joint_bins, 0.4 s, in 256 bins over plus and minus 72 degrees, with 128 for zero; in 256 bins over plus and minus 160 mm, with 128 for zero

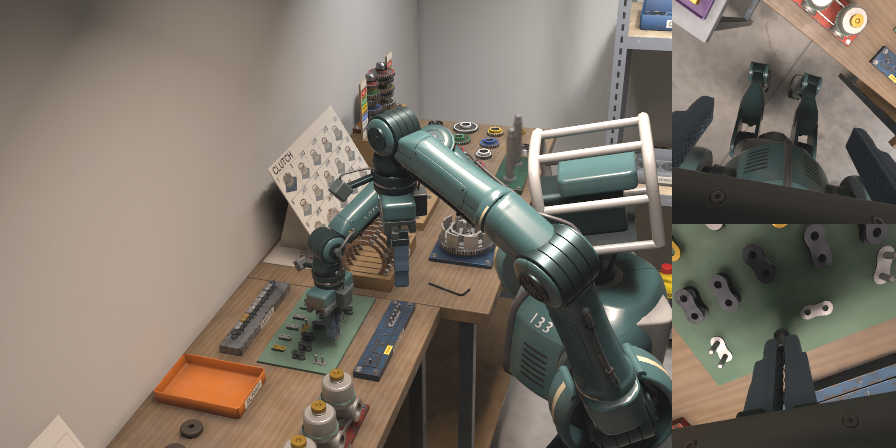R joints -48 132 32 101 -66 63 -112, 458 -319 48, 0 0 -100, -56 -83 0, 4. L joints 160 10 -119 70 -24 107 -129, 348 53 441, 0 0 -100, 0 -100 0, 110. Torso joints 361. Base. Camera 448 1205 1140, -1 -88 -48, -100 4 -6

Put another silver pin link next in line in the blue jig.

148 119 109 146 124 124 202 0 128 128 128 128 128 128 128 255 128 128 128 128
